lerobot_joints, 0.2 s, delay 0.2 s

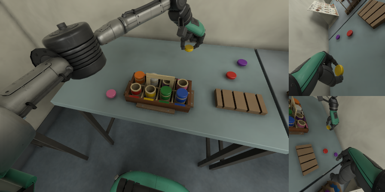R joints 165 77 -147 112 -81 53 172, 519 -320 189, 10 -13 -99, 81 58 0, 30, tips 15 16 124, 15 78 126, 7 44 74, -10 40 66, -21 39 59. L joints 92 6 -75 44 88 -55 -48, 702 -34 77, 25 8 -96, -27 96 1, 21, tips 15 -22 124, 15 -71 125, 7 -44 67, -10 -40 60, -21 -40 55. Torso joints 192. Base. Camera 159 20 427, 55 18 -81, 24 -97 -5
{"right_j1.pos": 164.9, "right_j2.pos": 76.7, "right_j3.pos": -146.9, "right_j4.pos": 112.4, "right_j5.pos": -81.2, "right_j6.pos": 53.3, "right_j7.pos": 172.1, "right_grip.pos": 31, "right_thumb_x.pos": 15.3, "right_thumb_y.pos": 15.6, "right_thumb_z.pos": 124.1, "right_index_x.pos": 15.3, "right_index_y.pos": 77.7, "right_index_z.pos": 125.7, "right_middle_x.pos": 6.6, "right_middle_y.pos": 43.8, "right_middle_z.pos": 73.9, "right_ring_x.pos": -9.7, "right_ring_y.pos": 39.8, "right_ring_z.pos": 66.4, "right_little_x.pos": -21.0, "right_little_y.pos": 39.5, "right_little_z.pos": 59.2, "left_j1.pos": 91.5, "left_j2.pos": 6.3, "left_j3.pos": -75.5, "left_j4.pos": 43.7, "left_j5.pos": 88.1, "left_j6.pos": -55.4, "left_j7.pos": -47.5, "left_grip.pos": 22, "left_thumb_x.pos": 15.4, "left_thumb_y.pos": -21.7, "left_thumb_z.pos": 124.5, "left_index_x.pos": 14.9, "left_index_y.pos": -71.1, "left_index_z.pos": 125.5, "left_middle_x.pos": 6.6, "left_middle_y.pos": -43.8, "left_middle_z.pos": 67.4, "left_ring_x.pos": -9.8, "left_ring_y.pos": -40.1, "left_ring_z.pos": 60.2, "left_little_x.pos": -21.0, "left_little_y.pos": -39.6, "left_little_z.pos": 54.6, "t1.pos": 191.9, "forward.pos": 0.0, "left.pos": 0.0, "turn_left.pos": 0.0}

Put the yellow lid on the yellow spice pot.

{"right_j1.pos": 164.8, "right_j2.pos": 76.6, "right_j3.pos": -146.9, "right_j4.pos": 112.4, "right_j5.pos": -81.2, "right_j6.pos": 53.2, "right_j7.pos": 172.1, "right_grip.pos": 32, "right_thumb_x.pos": 15.3, "right_thumb_y.pos": 15.4, "right_thumb_z.pos": 124.1, "right_index_x.pos": 15.3, "right_index_y.pos": 77.8, "right_index_z.pos": 125.7, "right_middle_x.pos": 6.6, "right_middle_y.pos": 43.8, "right_middle_z.pos": 74.0, "right_ring_x.pos": -9.7, "right_ring_y.pos": 39.8, "right_ring_z.pos": 66.4, "right_little_x.pos": -20.7, "right_little_y.pos": 39.4, "right_little_z.pos": 59.2, "left_j1.pos": 97.5, "left_j2.pos": 12.3, "left_j3.pos": -71.4, "left_j4.pos": 53.1, "left_j5.pos": 92.7, "left_j6.pos": -66.3, "left_j7.pos": -50.0, "left_grip.pos": 6, "left_thumb_x.pos": 16.1, "left_thumb_y.pos": -35.8, "left_thumb_z.pos": 121.5, "left_index_x.pos": 16.6, "left_index_y.pos": -56.6, "left_index_z.pos": 122.2, "left_middle_x.pos": 6.6, "left_middle_y.pos": -43.8, "left_middle_z.pos": 63.9, "left_ring_x.pos": -9.9, "left_ring_y.pos": -40.6, "left_ring_z.pos": 57.6, "left_little_x.pos": -21.0, "left_little_y.pos": -40.2, "left_little_z.pos": 52.8, "t1.pos": 192.5, "forward.pos": -0.1, "left.pos": -0.1, "turn_left.pos": 0.0}
